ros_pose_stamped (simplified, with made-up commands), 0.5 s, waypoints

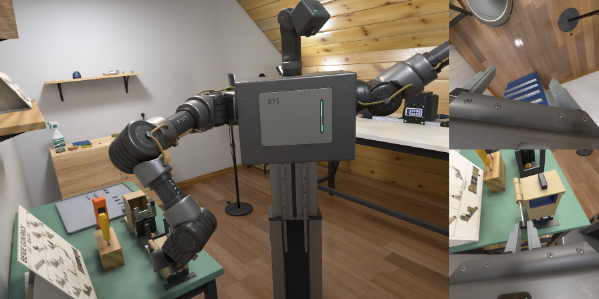R 325 -407 976, -60 -49 -64, -63 77 0, 14. L 353 513 1282, 0 0 -100, 0 100 0, 110. Base. Camera 1091 -75 1527, -95 -15 -27, -13 99 -9
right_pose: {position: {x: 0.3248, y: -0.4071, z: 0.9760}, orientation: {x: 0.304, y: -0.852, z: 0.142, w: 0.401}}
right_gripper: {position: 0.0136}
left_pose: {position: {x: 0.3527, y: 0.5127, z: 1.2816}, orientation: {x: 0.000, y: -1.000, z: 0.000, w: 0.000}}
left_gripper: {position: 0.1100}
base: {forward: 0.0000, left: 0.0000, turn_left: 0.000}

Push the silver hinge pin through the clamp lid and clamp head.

right_pose: {position: {x: 0.3098, y: -0.4188, z: 0.9759}, orientation: {x: 0.304, y: -0.853, z: 0.141, w: 0.401}}
right_gripper: {position: 0.0005}
left_pose: {position: {x: 0.3528, y: 0.5130, z: 1.2814}, orientation: {x: 0.000, y: -1.000, z: 0.000, w: 0.000}}
